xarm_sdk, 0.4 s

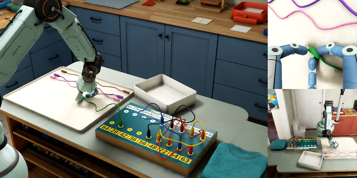R 499 55 817, 16 48 -86, -27 -82 -50, 24, tips 0 -20 132, 17 10 132, -17 10 132. Base. Camera -552 -984 1669, 71 50 -49, 57 -82 -2
arm.set_servo_cartesian([499.5, 54.6, 817.4, -149.8, -0.2, -18.6])
arm.set_gripper_position(142)
arm.move_thumb(0.0, -20.1, 132.4)
arm.move_index(17.0, 10.1, 132.5)
arm.move_middle(-17.3, 9.7, 132.2)
base.move(0.0, 0.0, 0.0)

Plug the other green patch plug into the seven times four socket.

arm.set_servo_cartesian([499.3, 54.5, 811.4, -149.9, -0.3, -18.5])
arm.set_gripper_position(145)
arm.move_thumb(0.0, -20.0, 132.3)
arm.move_index(17.2, 10.4, 132.7)
arm.move_middle(-17.6, 9.8, 132.3)
base.move(-0.1, -0.1, 0.0)
